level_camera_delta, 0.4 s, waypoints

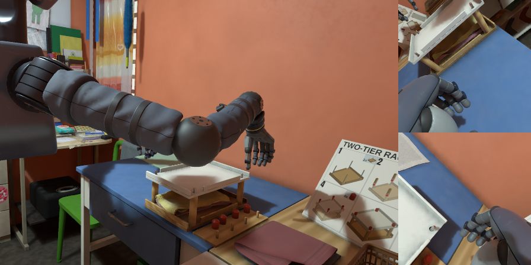R 191 249 891, 0 100 0, 56 0 83, 48, tips 14 15 124, 21 78 126, 4 79 126, -13 79 122, -28 82 109. L -217 330 1204, 1 100 0, -71 0 70, 36, tips 15 -22 124, 21 -72 125, 4 -72 125, -12 -73 122, -27 -74 109. Base. Camera 432, 1 18 98, 100 -7 0

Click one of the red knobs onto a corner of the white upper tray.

R505500501500506499501t500500500i500501500m500501500r500501500l500500500 L493505508500500500499t500500500i500500500m500501500r500500500l500501500 B500500500
